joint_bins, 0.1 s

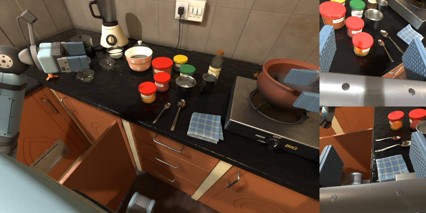R joints 34 31 -18 114 -67 68 -40, 518 -150 288, -5 100 -7, 100 5 -4, 94. L joints -10 36 44 136 -86 64 -23, 410 439 290, 79 -60 -12, -61 -80 0, 94. Torso joints 285. Camera 139 35 495, 62 30 -73, 44 -90 0

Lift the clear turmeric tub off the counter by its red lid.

128 128 128 128 128 128 128 255 138 132 113 125 124 131 136 255 128
